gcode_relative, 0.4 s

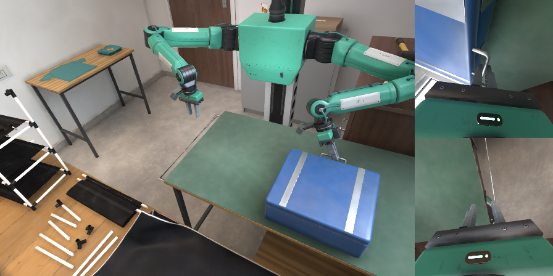R 509 -234 912, 0 1 -100, -5 -100 -1, 35. L 481 408 858, 23 50 -83, -96 0 -26, 8. Base. Camera 1295 408 1610, -61 -45 -65, -51 85 -11

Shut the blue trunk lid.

T1 G91 G1 X0.1 Y0.0 Z0.0
T2 G91 G1 X0.7 Y0.1 Z2.7 A-0.1 B0.1 C0.0 S6.9
